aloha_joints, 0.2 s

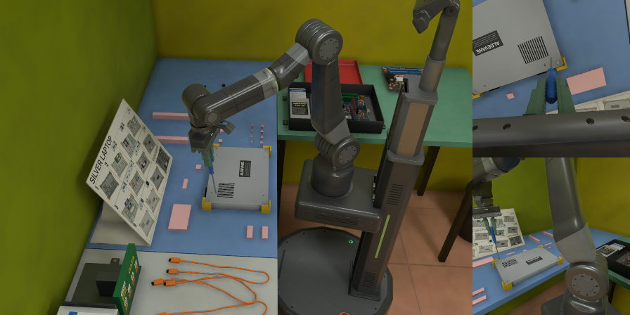R joints -41 24 78 2 83 45, 439 251 194, -10 -4 -99, 8 100 -4, 13. Torso joints 373. Base. Camera 95 1314 1151, 18 -74 -65, -97 -24 0
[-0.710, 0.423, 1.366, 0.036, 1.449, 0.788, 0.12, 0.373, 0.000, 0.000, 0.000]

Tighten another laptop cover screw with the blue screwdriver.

[-0.760, 0.376, 1.437, -0.011, 1.407, 0.427, 0.04, 0.373, 0.000, 0.000, 0.000]
